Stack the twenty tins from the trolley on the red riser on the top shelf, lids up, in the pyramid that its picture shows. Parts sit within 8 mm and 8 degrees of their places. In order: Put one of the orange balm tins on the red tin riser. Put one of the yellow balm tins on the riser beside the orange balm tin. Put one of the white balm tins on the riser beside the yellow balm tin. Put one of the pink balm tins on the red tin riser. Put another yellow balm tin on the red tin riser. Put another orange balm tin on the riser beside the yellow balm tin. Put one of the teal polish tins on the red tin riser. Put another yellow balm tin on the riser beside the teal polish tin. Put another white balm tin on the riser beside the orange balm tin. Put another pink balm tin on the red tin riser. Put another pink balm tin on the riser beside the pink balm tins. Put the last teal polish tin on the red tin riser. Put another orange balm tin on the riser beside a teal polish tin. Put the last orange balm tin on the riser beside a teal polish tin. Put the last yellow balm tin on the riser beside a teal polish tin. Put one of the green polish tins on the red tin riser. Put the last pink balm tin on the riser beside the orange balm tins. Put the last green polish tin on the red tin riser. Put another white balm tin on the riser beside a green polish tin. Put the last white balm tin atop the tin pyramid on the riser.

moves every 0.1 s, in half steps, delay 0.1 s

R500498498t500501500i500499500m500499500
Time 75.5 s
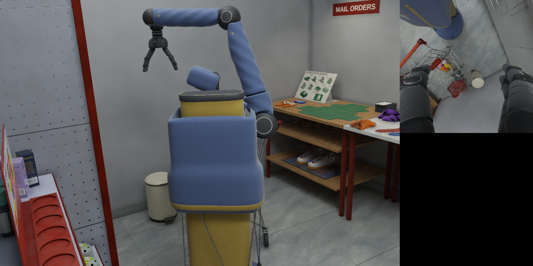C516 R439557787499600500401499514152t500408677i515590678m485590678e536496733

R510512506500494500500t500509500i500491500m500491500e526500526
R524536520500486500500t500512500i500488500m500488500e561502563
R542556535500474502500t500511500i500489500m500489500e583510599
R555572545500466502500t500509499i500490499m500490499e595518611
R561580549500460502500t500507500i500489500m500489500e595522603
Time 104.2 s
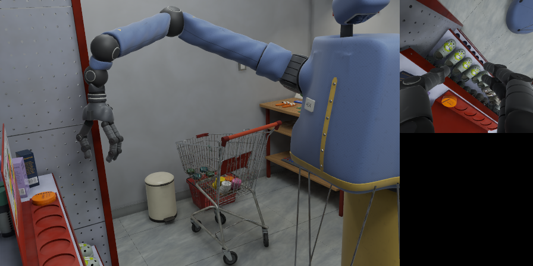C516 R409602549494599489594502466072t500452677i515547678m485547678e472496645

R549516621498500498500e535526624
R549516619498500498500e541530624
R547516617498500498500e545534617
R547518621498500498500e553538617
R545516619498500498500e557540613
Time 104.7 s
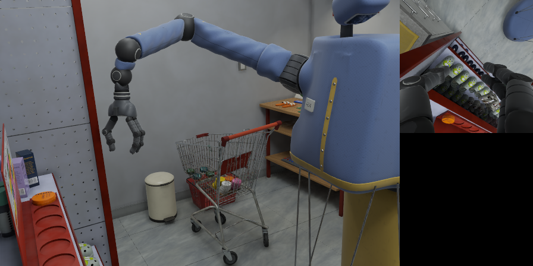C516 R423608585494599486594501467072t500452677i515547678m485547678e488504686

R545516619498500498500e561546609
R541516616e563550603
R539516608500500498500e563552593
R535514594500500498500e557546575
R529510578
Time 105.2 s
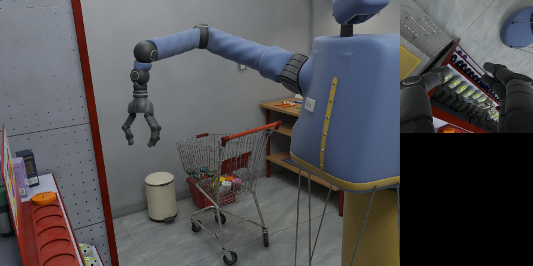C516 R435613614494598483594500467072t500452677i515547678m485547678e506516712

R517504546
hold
R502498498
hold
hold
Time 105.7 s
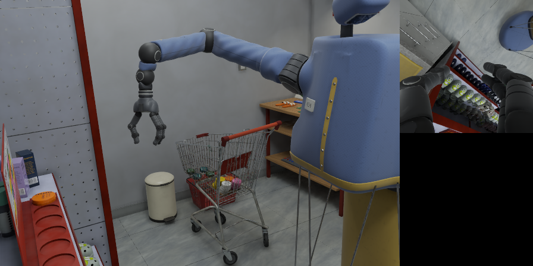C516 R437614620495599484594499467072t500452677i515547678m485547678e510519716

hold
hold
R502496498
hold
R502496498
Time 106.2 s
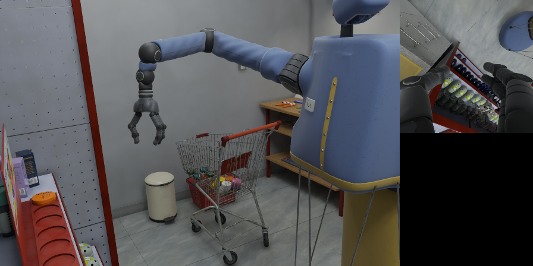C516 R437614621495599484594500467072t500452677i515547678m485547678e510519716

hold
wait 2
R502496498 B499496497
B498491492
B496487487
B495482483
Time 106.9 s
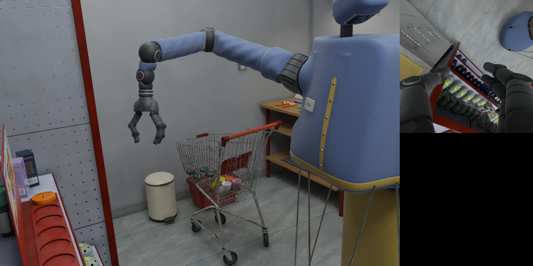C516 R437614624495599484594500466072t500452677i515547678m485547678e511519719

B494477479
B492472475
B491469470
B490465467
B489463465
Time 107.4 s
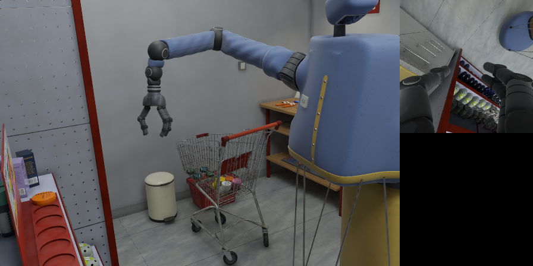C516 R443614658493599485590500457072t500452677i515547678m485547678e529520749

B488459462
B488457459
B487455457
B487456458
B487455457
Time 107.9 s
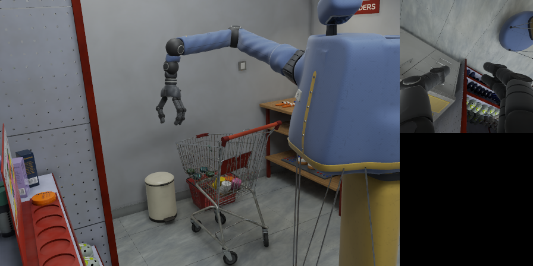C516 R460614708491599485583499444072t500452677i515547678m485547678e558520786

B486454456
B487455457
B487456459
B488458461
B489461463
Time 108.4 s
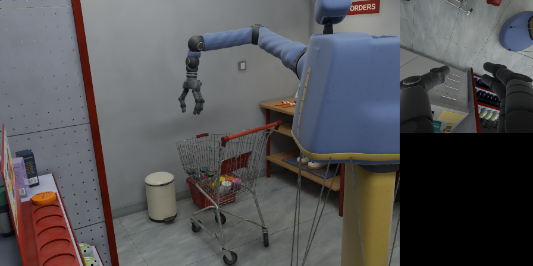C516 R482614753489599487574499433072t500452677i515547678m485547678e587519813

B489463464
B490467469
B492470472
B493475476
B494479480
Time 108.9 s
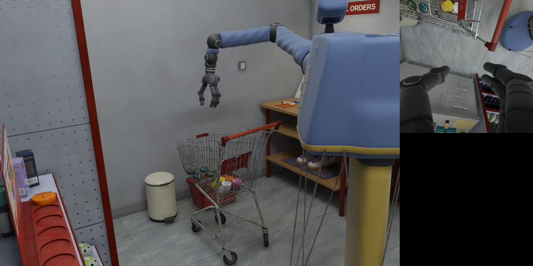C516 R509614792487599489565500424072t500452677i515547678m485547678e622519839

B496483485
R502496496 B497488489
B498494494
hold
hold
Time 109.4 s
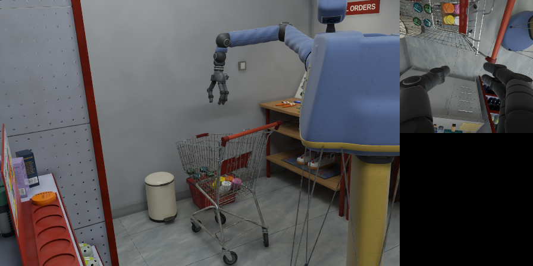C516 R519614804487599489561499421072t500452677i515547678m485547678e632519845

hold
hold
hold
R504518518502496500500t500496500i500503500m500503500
R504542538502490500500
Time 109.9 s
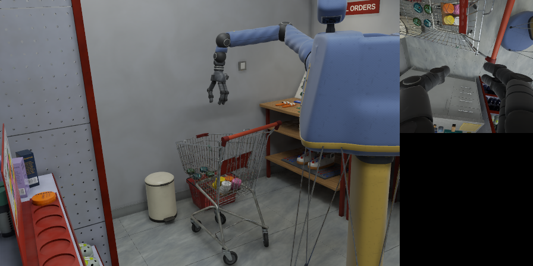C516 R519614804487599489561500421072t500452677i515547678m485547678e632519845

R507564556504484502500t500497500i500503500m500503500
R507574568506482502500e514536510
R509586576506478502500e510534508
R509592578508474502500e508534508
R509594578508472504500e504532506
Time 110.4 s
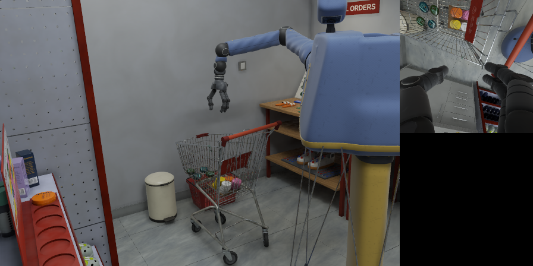C516 R520634822489599490574502433079t500449677i515550678m485550678e635528847

R507594578508470504500
R507596578510470502500
R505600576510468502500
R503600570510468502500e474524500
R503602568510468502500e466522498
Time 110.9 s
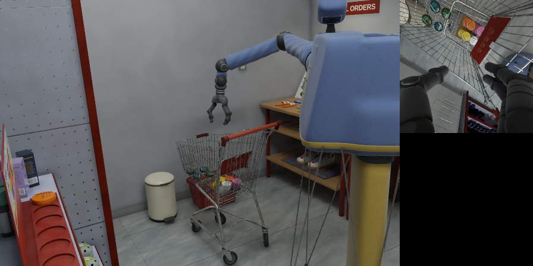C516 R522658841490599493589506454079t500449677i515550678m485550678e632534848

R501606562510468504500e458526497
R499610556510466502500e450530495
R497614544508468502500e436538491
R490616532508470502500e428538487
R490622520508470502500
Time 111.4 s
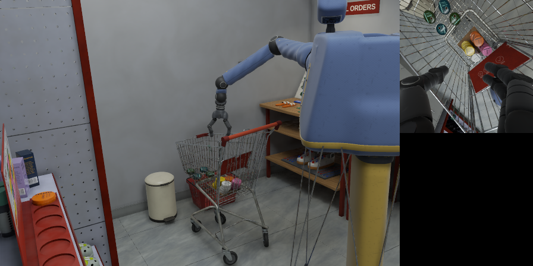C516 R522692858491600497599508485079t500449677i515550678m485550678e615543846

R490620508508472502500
R496622492508474502500
R500622476506478502500e432568477
R504622464504484502500e436572475
R505616458504490502500e444578475
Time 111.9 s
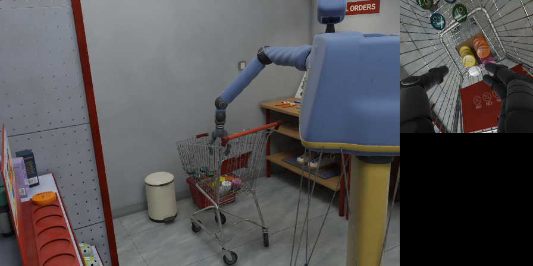C516 R520722859492600500599508508079t500449677i515550678m485550678e601555842

R508608462502494502500e452578475
R502594470e460576474
R500576480e478574480
R500558490e494568486
R500528496e500544492
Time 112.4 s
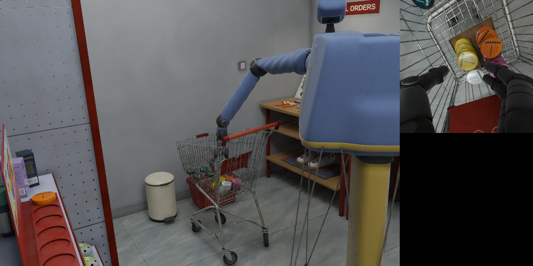C516 R521751852492600501599508513079t500449677i515550678m485550678e590576836

hold
hold
hold
R502510500e504530496
R504526504e508548494
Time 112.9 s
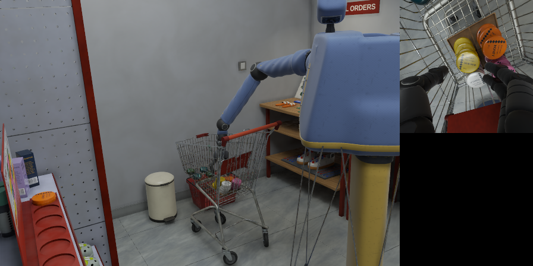C516 R521754852492600501599508513079t500449677i515550678m485550678e591579836

R504534506e504552490
R498532504e504554488
R498528502e504550488
R500520500
R500508500
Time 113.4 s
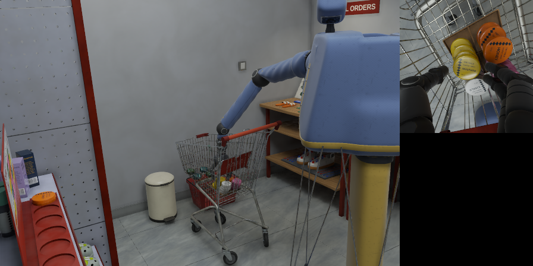C516 R521763853492600501599508513079t500449677i515550678m485550678e593589834

hold
hold
hold
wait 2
R500496500
hold
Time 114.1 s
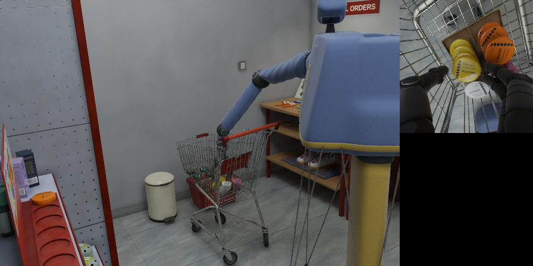C516 R521764853492600501599508513079t500449677i515550678m485550678e592590834

hold
hold
R502496500t500505500i500495500m500495500
hold
Rt500505500i500495500m500495500
Rt500505500i500495500m500495500
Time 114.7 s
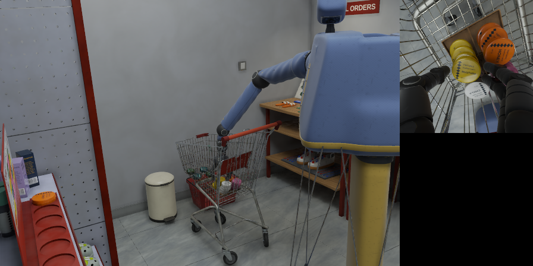C516 R521764854492600501599508513071t500452677i515546678m485546678e592590834

Rt500505500i500495500m500495500
Rt500505500i500495500m500495500
Rt500505500i500495500m500495500
Rt500500499i500499500m500499500
Rt500505499i500497499m500497499
Rt500509498i500494499m500494499
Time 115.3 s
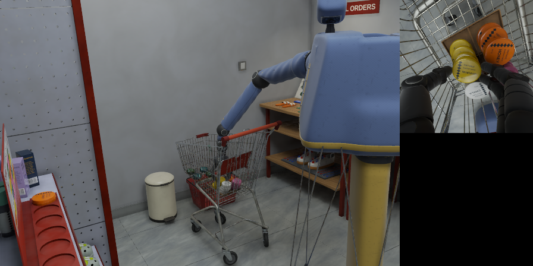C516 R521764854492600501599508513062t500456677i515541678m485541678e592590834

Rt500514498i500491499m500491499
Rm500491499
R502486496i500490499m500490499e506506500
R504468494m500489498e522500510
R508446492i500490498e536486520
R508426490e532464522
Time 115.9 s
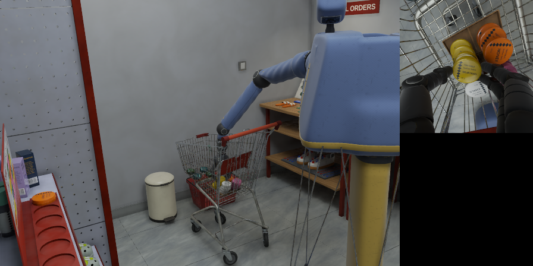C516 R521760853491600501599508513060t500459676i515541678m485541678e598587837

R506404498
R498388512500502500500
R494378526500504500500
R490374534500508500500
R494376534498518498500
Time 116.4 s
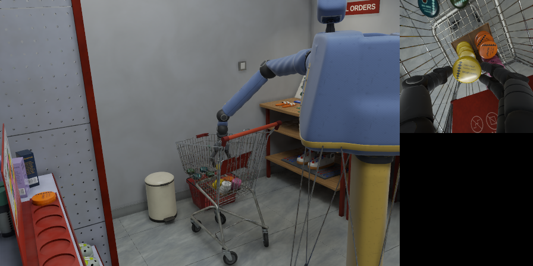C516 R521733856490600502599509511059t500459677i515540678m485541678e610571844

R496372526496528498500e534448514
R502370512496536500500e538454516
R506372498498542500500e540460514
R510372484498546500500e542464511
R508370472496548500500e538466510
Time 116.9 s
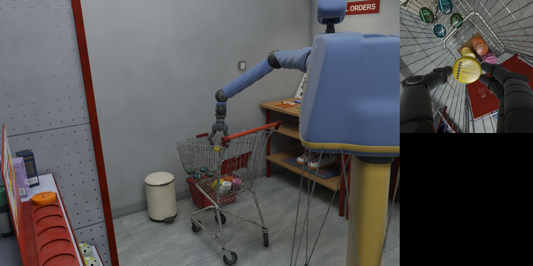C516 R521700860490599503598510481059t500459677i515540678m485541678e625558848

R510376460496548498500e532472504
R505380450496550498500e522472504
R503392444496548500500e512470500
R501410448496542500500e506474500
R501424452496536500500e502482500
